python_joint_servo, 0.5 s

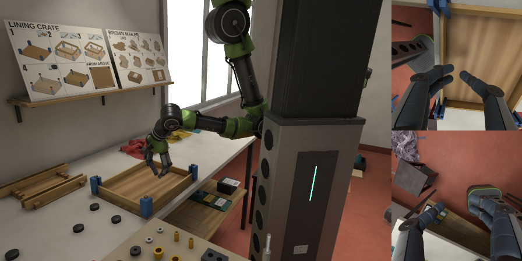R joints 50 0 135 32 -103 145, 356 -455 247, 3 0 -100, -100 -2 -3, 44, tips 0 -31 146, 12 30 146, -12 30 146. L joints 97 -31 134 26 -77 134, 95 448 104, -3 -4 -100, 63 78 -5, 10, tips 0 14 145, 12 -14 146, -12 -13 146. Torso joints 669. Base. Camera -772 428 553, 94 -13 -31, -13 -99 2
right.servo_j([0.873, -0.004, 2.353, 0.566, -1.798, 2.537])
right.gripper.move(0.044)
right.move_thumb(0.000, -0.031, 0.146)
right.move_index(0.012, 0.030, 0.146)
right.move_middle(-0.012, 0.030, 0.146)
left.servo_j([1.696, -0.537, 2.336, 0.462, -1.339, 2.337])
left.gripper.move(0.010)
left.move_thumb(0.000, 0.014, 0.145)
left.move_index(0.012, -0.014, 0.146)
left.move_middle(-0.012, -0.013, 0.146)
torso.move(0.669)
base.move(0.000, 0.000, 0.000)

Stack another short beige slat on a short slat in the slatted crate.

right.move_index(0.012, 0.030, 0.147)
right.move_middle(-0.012, 0.030, 0.147)
left.servo_j([1.575, -0.118, 2.030, 0.384, -1.402, 2.500])
left.gripper.move(0.012)
left.move_thumb(0.000, 0.015, 0.145)
left.move_index(0.012, -0.013, 0.146)
left.move_middle(-0.012, -0.014, 0.146)
